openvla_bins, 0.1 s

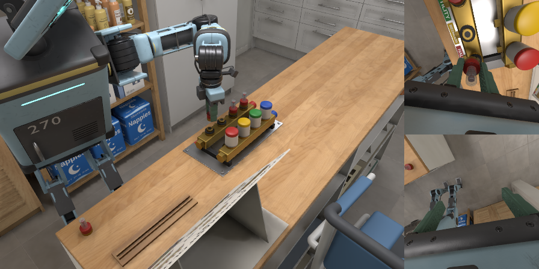R -634 92 567, 3 76 65, -80 41 -43, 110. L 32 -67 1049, 3 76 65, 32 61 -72, 29. Base. Camera 763, -3 -76 -65

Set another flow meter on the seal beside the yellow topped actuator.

128 128 128 128 128 128 255 136 126 135 127 118 119 0 128 128 128
